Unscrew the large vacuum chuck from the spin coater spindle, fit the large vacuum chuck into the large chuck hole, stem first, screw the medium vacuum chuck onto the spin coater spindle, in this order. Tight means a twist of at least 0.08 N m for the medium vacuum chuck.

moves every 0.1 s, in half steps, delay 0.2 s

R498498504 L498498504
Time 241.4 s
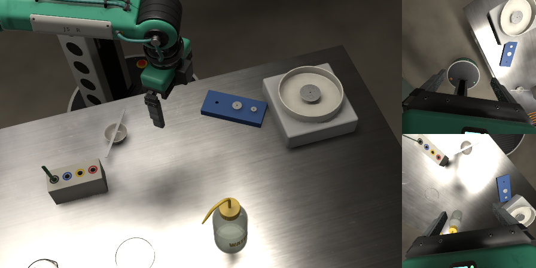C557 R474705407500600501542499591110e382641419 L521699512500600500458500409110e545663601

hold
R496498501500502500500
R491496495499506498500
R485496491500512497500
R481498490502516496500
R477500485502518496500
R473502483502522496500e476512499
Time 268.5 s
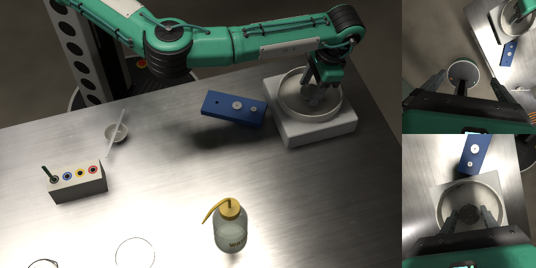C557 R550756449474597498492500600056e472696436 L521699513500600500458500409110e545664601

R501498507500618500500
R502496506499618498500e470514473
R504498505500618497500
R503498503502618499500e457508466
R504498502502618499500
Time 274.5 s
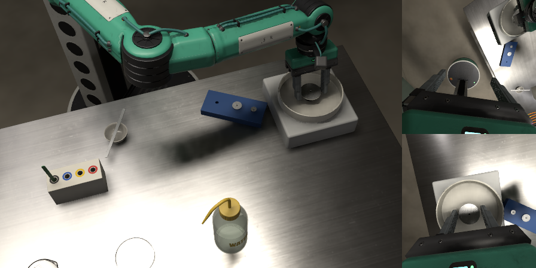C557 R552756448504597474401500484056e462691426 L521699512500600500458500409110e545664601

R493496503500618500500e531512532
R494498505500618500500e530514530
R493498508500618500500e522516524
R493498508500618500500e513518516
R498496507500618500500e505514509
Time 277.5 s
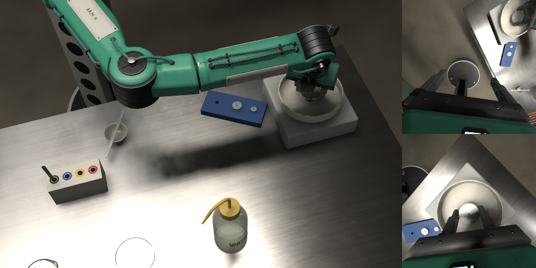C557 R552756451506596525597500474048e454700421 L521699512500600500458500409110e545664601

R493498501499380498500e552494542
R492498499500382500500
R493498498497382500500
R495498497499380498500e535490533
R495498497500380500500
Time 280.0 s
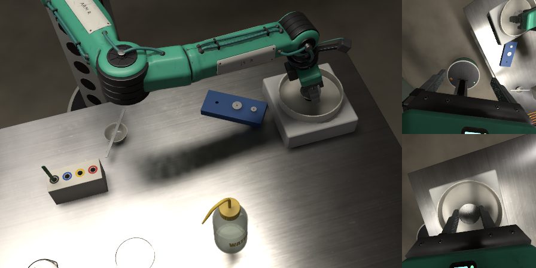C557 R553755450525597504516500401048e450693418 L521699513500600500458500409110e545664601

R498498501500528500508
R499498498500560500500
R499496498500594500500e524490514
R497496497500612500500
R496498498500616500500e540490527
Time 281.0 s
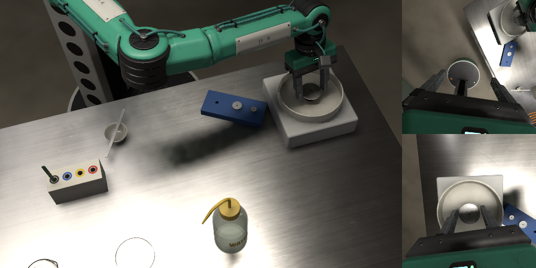C557 R552755448507597476404500471056e460691425 L521699513500600500458500409110e545664601

R490498503500618500500e536508532
R494496505500618500500
R494498505500618500500
R495500507500618500500e523518522
R495498507500618500500e514516514
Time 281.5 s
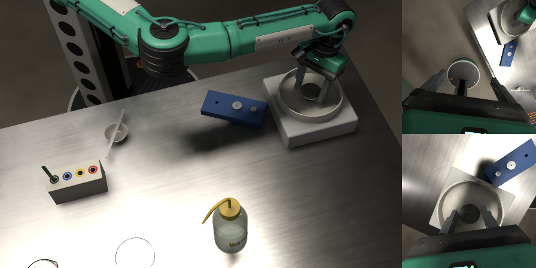C557 R551755448481597483432500573056e470692433 L521699513500600500458500409110e545664601

R496496508500618500500e508516507
R498498507500618500500e495516497
R501498507500618500500
R501498507500618500500
R501498507502618499500e469512471
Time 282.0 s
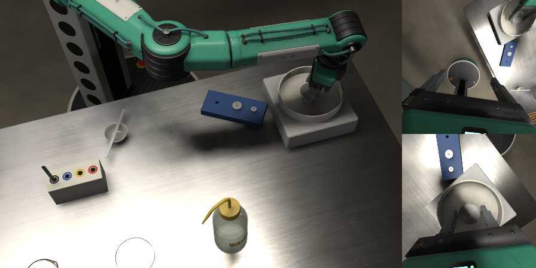C557 R550755450476597509535500594056e471697435 L521699513500600500458500409110e545664601

R503498503502618499500
R504496502500618500500
R505498503500618500500e456504468
R505498503502620499500
R503496500502620499500
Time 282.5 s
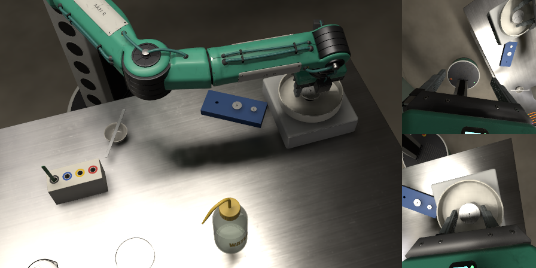C557 R552755451497597525600500510056e461700426 L521699512500600500458500409110e545664601

R502498499502616499500e467498478
R504498499500610500500
R503496500500574500500
R500498503502530499500
R498498501
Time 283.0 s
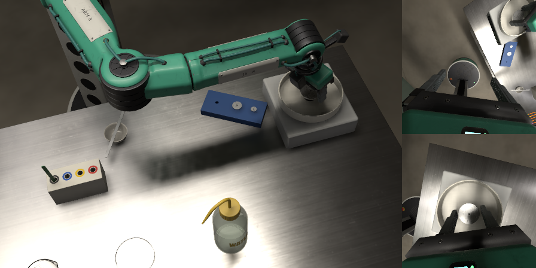C557 R553755450521597515558500419056e451699419 L521699512500600500458500409110e545664601

hold
R498498501498500501460
R497498503498492501460
R498498504500480500490
R498498504500448500490e512502508
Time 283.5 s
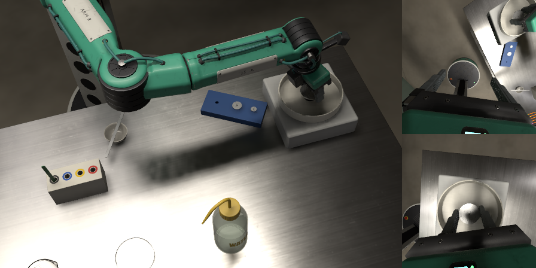C557 R553755450522597514553500415049e450699418 L521699512500600500458500409110e545664601

R497498505497410500490
R495498507497390500500
R494498505500384500500
R493498503500382500500e553498537
R491498502499380498500e552490538
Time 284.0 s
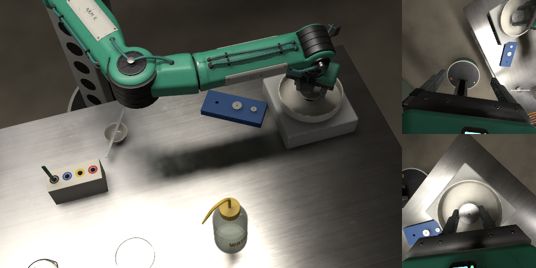C557 R552755451507597525595500470048e454700421 L521699512500600500458500409110e545664601

R491498502499380498500
R492498499497382500500
R492498499499382498500
R493498498500380500500e537488537
R495498497498380501500
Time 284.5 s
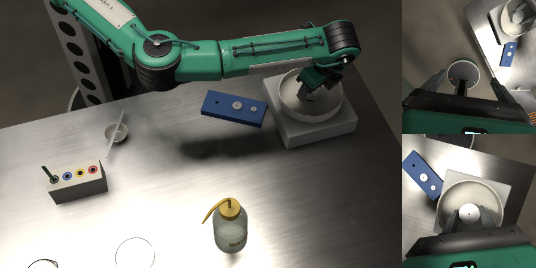C557 R551755450481597518569500573048e466699430 L521699513500600500458500409110e545664601

R495498497500382500500
R496498495500382500500e510488510
R498498494497382500500
R499498496497382500500e495484494
R501498494497382500500
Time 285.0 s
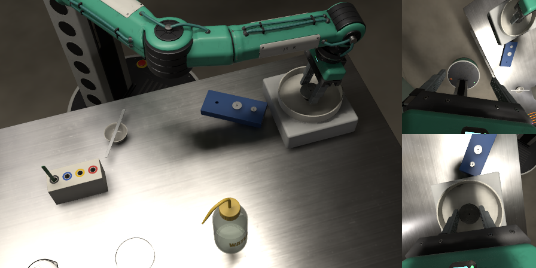C557 R550755449476597491465499594048e472695435 L521699513500600500458500409110e546664601

R502498496499380498500
R503498497499380498500e470490473
R504498499499380498500
R504498499499382498500e465492469 Le500502500
R504498502499382498500
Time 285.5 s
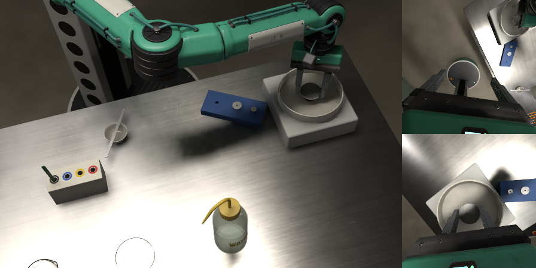C557 R551755448494597475402499521048e466691430 L521699513500600500458500409110e545663601

R505498503499382498500
R504498505499382498500e459504472
R502498506499382498500
R502498506499382498500
R501498507499386498500
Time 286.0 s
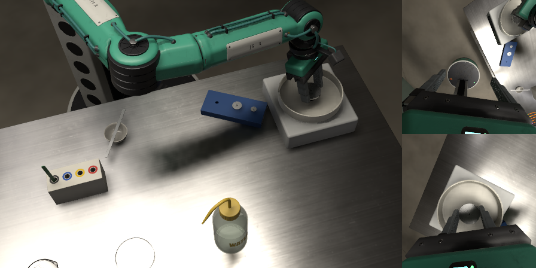C557 R553755449521597486447500415048e456691422 L521699512500600500458500409110e545663601

R499496506500416497500e489508493 Le500502500
R500498503500462497500
R500498503
hold
R500498503500500500510
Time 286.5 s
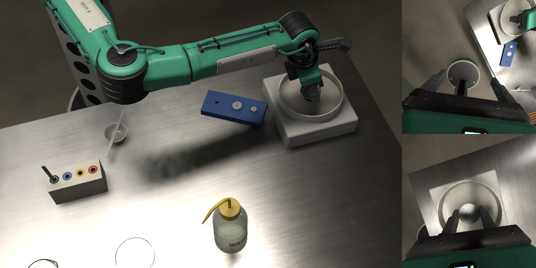C557 R553755450525597504516500401048e450692418 L521699513500600500458500409110e545663601

R500498503500506500508
R498498501500516500500
R499496498500546500500
R499496498500584500500
R499498498500606500500e528490519
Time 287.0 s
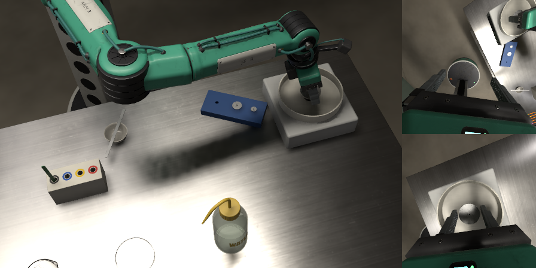C557 R553755449525597502506500400056e451692418 L521699512500600500458500409110e545663601

R496498498499614498500
R495498497499618498500e541494528
R493498498500620500500
R493498498500620500500e549498538
R493498501500618500500
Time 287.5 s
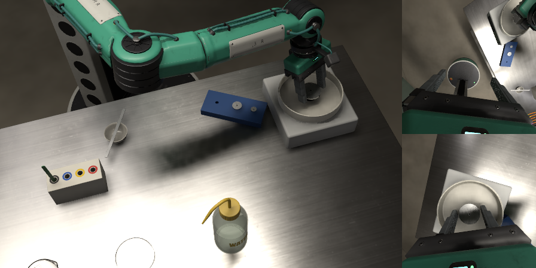C557 R553755448515597479418500443056e457690423 L521699513500600500458500409110e545663601

R491498502500618500500
R491498505500618500500
R491500505500618500500e534512532
R494498505500618500500e526512528
R495498507500618500500e519516523
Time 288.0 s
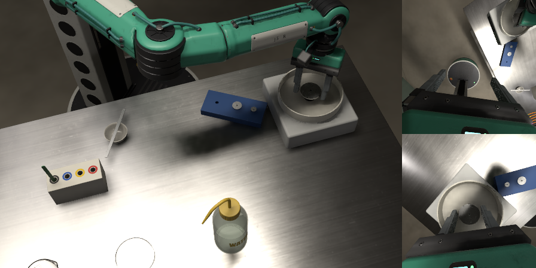C557 R551755448487597478413500548056e468692431 L521699513500600500458500409110e545663601

R495500507500618500500e517520517
R496498508500618500500e508518509
R496500508500620500500e500520500
R499498506500620500500e487512490
R501498507502618499500
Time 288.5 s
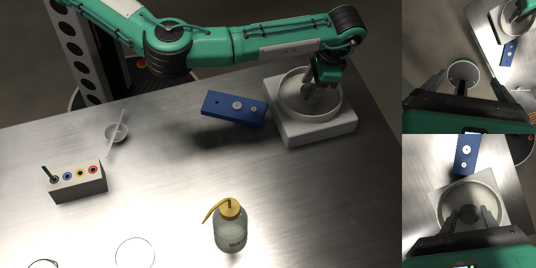C557 R550755450474596501505500600056e472696436 L521699513500600500458500409110e545663601

R502496506502618499500
R504496505500618500500
R503498503500618500500e461508467
R503498503500618500500
R504498502502618499500
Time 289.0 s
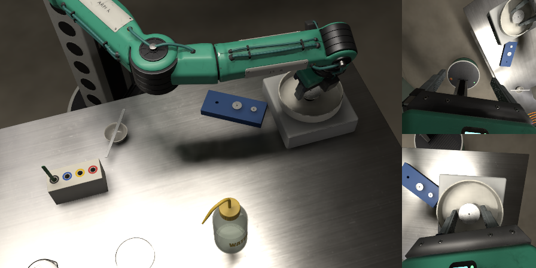C557 R551755451490597524592500539056e464699429 L521699512500600500458500409110e545663601

R504498502502620499500e462498472
R504496499502618499500
R504496499500614500500
R503498500500592500500
R501496502502548499500
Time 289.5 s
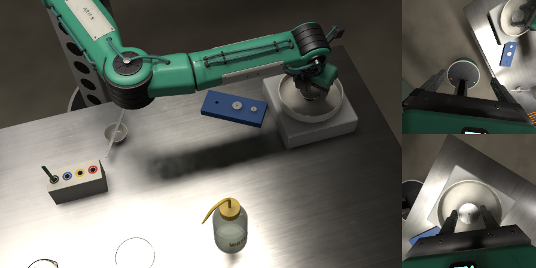C557 R553755450517597520576500435056e452699420 L521699512500600500458500409110e545663601

hold
hold
hold
R497498503500490500460
R497498503498474501460
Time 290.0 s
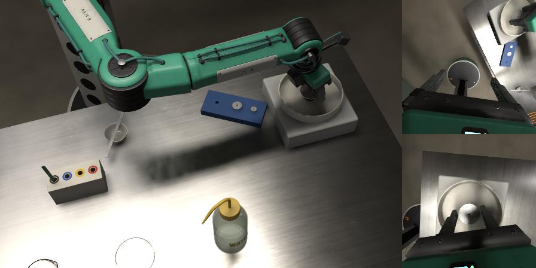C557 R553755450522597514552500415056e450698418 L521699512500600500458500409110e545663601

R497498505498438501460e520502512
R495498507499406498490
R494498505499388498490
R493498503497382500490e546504532
R493500503497382500500e554498538
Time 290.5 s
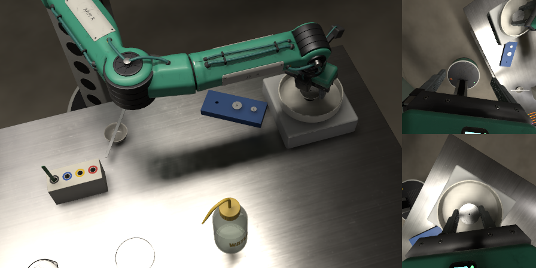C557 R552755451512596523588500453048e452699420 L521699512500600500458500409110e545663601

R491500502499382498500e556496540
R491500502499380498500e551494541
R492500499499380498500e546494540
R493500498499380498500
R492500496499380498500
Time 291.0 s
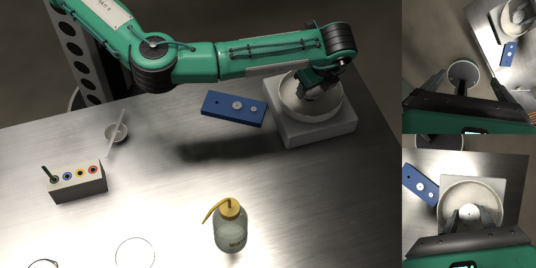C557 R551755451484597521581500559048e464698429 L521699513500600500458500409110e545663601

R493500495500382500500e530488527
R496500495500382500500e521484519
R496500495500382500500
R498500494498380501500
R499500496500380500500e492484491
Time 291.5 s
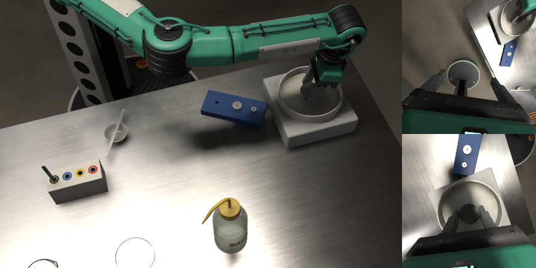C557 R550755449475597496482500598048e471695435 L521699513500600500458500409110e545663601

R502500496499382498500
R503498497497382500500
R503498497499380498500
R504498499499380498500e465492469
R504498502499382498500
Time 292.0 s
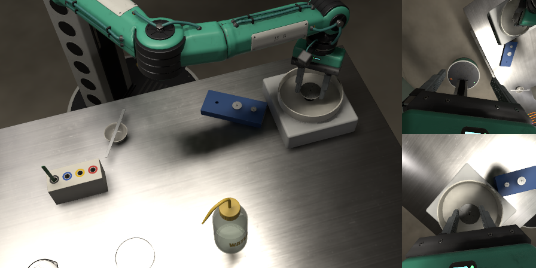C557 R551755448493597475404499527048e468691432 L521699513500600500458500409110e545663601

R504498502499382498500
R504498505499382498500e460500470 Le500504497
R502498506499382498500
R502498506499380498500
R501498507500382500500
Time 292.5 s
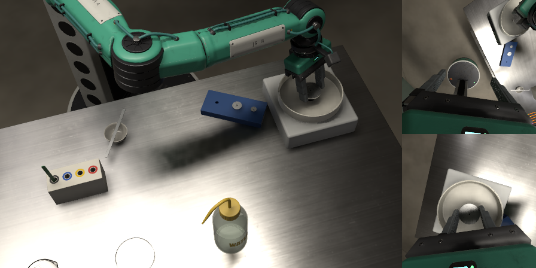C557 R553755448519597483433500425048e457690423 L521699513500600500458500409110e545663601

R499498508500390500500e484512490
R499498506499426498500
R498498504499470498500
hold
hold
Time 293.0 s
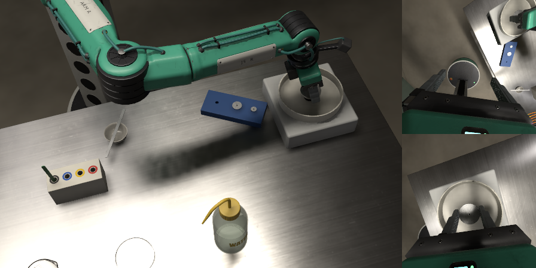C557 R553755450525597504516500401048e451692418 L521699512500600500458500409110e545663601

R498498501500510500510
R498498501500526500508
R499498498500560500500
R497498497500594500500e523490512
R497496497500612500500
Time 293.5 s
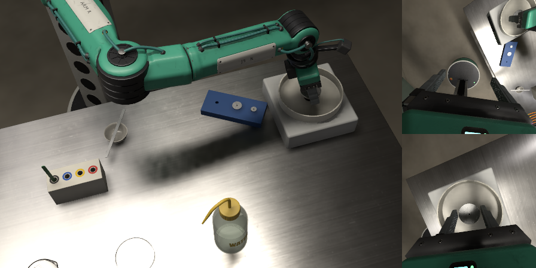C557 R553755449525597501502500400056e451693418 L521699512500600500458500409110e545663601

R496496498499618498500e540486527
R496498498500620500500
R493498498500620500500
R493498501500618500500
R491498502500618500500e546506537
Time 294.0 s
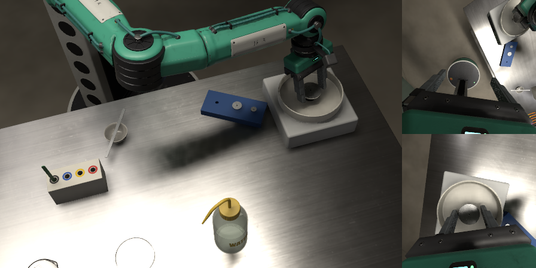C557 R552755448513597478413500450056e458690423 L521699513500600500458500409110e545664601

R493498503500618500500e544504539
R493498503500618500500e539510535
R491500505500618500500e532518530
R494498505500618500500e527518527
R495498507500618500500e520518522
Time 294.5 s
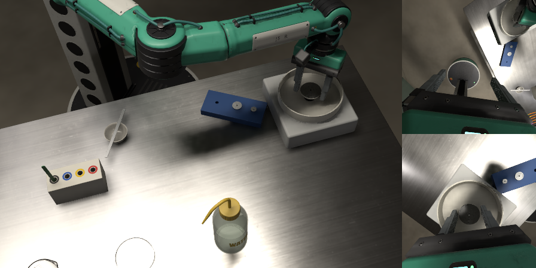C557 R551755448486597479417500556056e468691432 L521699513500600500458500409110e545663601

R495498507500618500500e514520514
R496498508500618500500e505520506
R498500507500620500500e495518497
R501496507502620499500
R501498507502618499500e474514477
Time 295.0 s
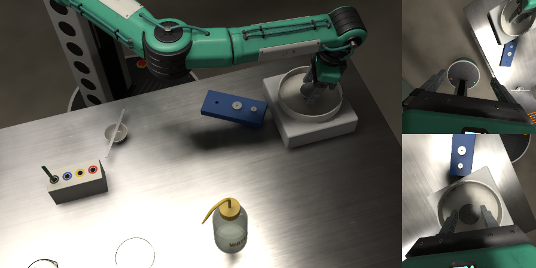C557 R550755450474597504514500599056e471696435 L521699513500600500458500409110e545663601

R499498506500618500500
R502498506500618500500
R504496505502618499500e464508468
R505498503502618499500
R506496501500618500500
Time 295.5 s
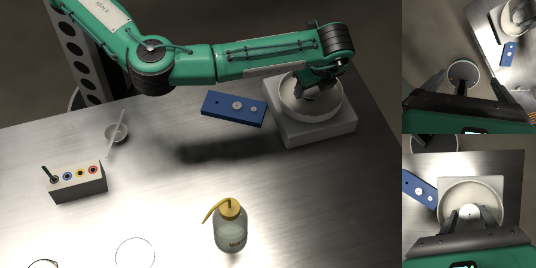C557 R551755451492597524595500531056e463699428 L521699513500600500458500409110e545663601

R503498500500618500500e464500475
R504496499502618499500
R504496499502612499500e475488485
R500498500502574499500
R500498503500530500500
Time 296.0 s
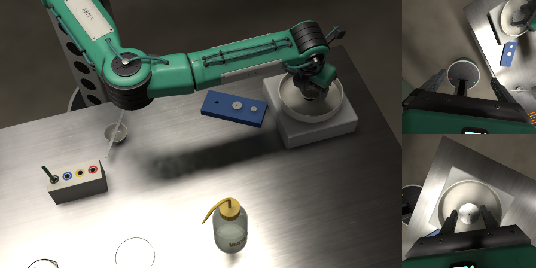C557 R553755450518597518570500429056e452699419 L521699512500600500458500409110e545663601

hold
R498498501
hold
hold
R497498503500490500460
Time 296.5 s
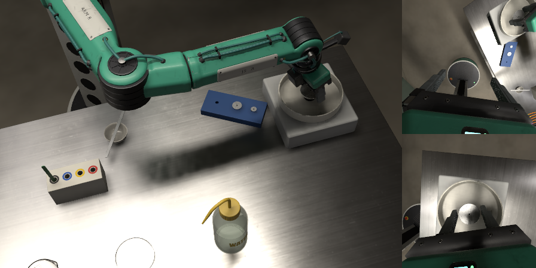C557 R553755450522597513552500415056e450697418 L521699512500600500458500409110e545663601

R498498504500474500460
R497498505500438500460
R495498507500404500490
R495498507497388500490e539504525
R492498506499384498490e548498531
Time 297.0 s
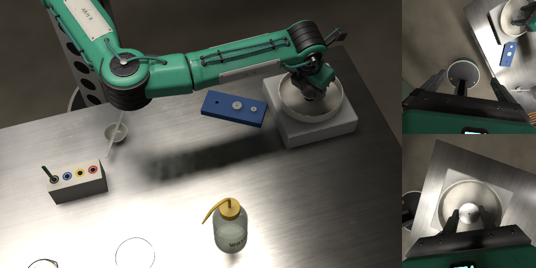C557 R552755450516597520577500437048e451699419 L521699512500600500458500409110e545663601

R491498505500382500500
R491498505500380500500
R491498502499380498500
R491498502497382500500e550490542
R492498499497382500500e542486538
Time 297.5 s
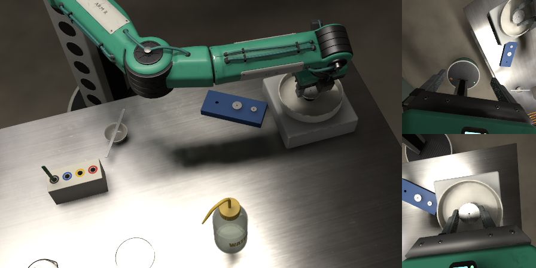C557 R551755451489596524592500540048e462699427 L521699512500600500458500409110e545663601

R492498499500380500500
R492498496498380501500
R493498495498380501500e518488519
R495498497498382501500e508482509
R496498495498382501500
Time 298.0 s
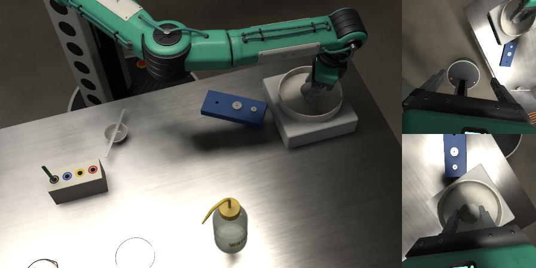C557 R550755449475597502504500600048e471696435 L521699513500600500458500409110e545663601

R498498494497380500500
R499498496497380500500e483486483
R500498497497382500500
R502498496497382500500
R503498497499380498500e466488471
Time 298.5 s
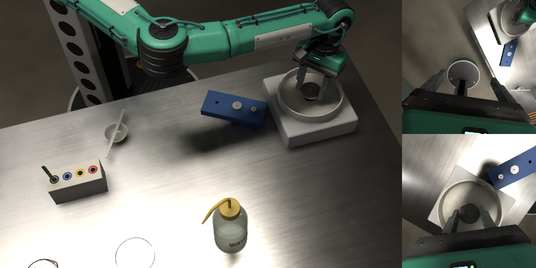C557 R551755448487597478412499548048e469692433 L521699513500600500458500409110e545663601

R503498500499380498500
R504498502497382497500
R503498503499382498500
R503498503499382498500e463506473
R502498506499382498500
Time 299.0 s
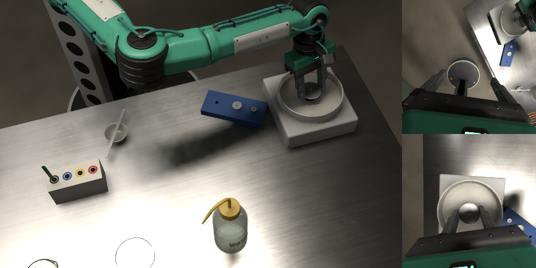C557 R552755448514597479419499442048e460690425 L521699513500600500458500409110e545663601

R501498507499382498500
R501498507500388497500e479512486
R499498506500424497500
hold
R500498503500494500500
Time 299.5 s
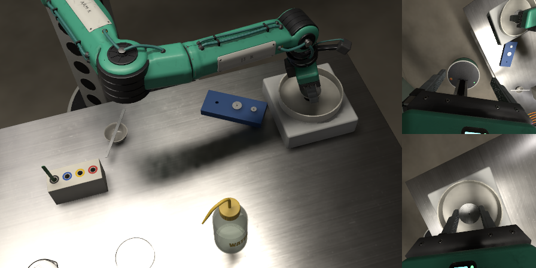C557 R553755449525597503510500401048e451692418 L521699512500600500458500409110e545663601

hold
hold
R500498503500510500510
R500498500500526500508
R499498498500562500500
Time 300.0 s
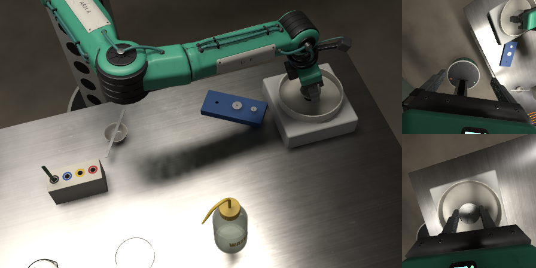C557 R553755450525597504516500401048e450692418 L521699512500600500458500409110e545663601

R497496497500596500500
R496496498500610500500e532488520
R496496498500612500500
R496496498500614500500e542494530
R494498499500614500500
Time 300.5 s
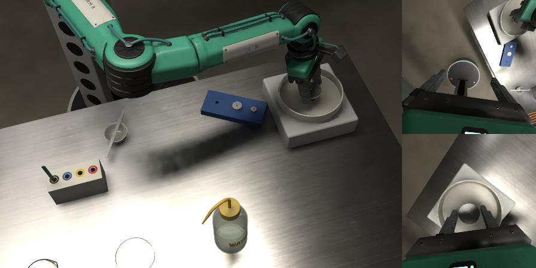C557 R553754448521597486444500417056e454691420 L521699512500600500458500409110e545663601

R493496501500614500500e543498534
R491496502500614500500
R491496502500612500500
R493498503500612500500
R494498505500614500500e536512532
